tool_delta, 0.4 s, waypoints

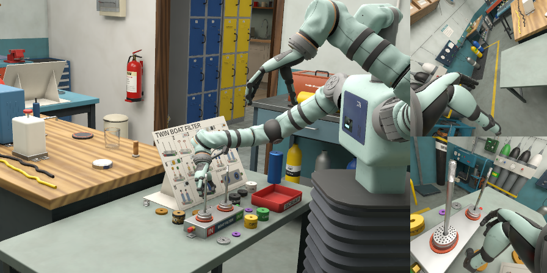R 40 639 1612, 36 91 -20, -50 0 -87, 36, tips 13 6 95, 13 73 96, 5 37 61. L 153 198 1070, 0 100 0, 100 0 8, 81, tips 13 10 103, 18 -89 104, 3 -90 105. Base. Camera 722, 1 26 97, 100 -4 0

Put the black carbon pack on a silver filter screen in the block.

R501337529493502515499t501500500i500500500m500500501 L500500500 B500500500
